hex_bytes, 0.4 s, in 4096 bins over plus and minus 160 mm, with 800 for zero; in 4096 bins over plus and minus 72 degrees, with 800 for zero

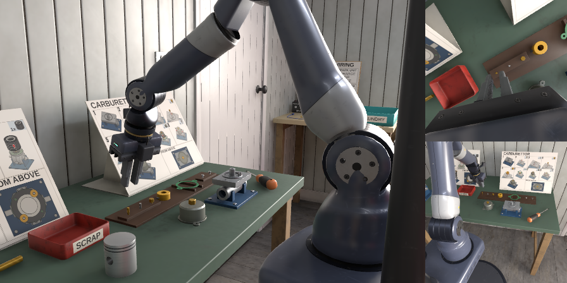R -197 281 877, -24 95 22, 68 0 73, 17. Base. Camera 382, 0 21 98, 100 0 0

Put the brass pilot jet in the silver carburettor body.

7EA7E987C8017FB7E6D7E800800800
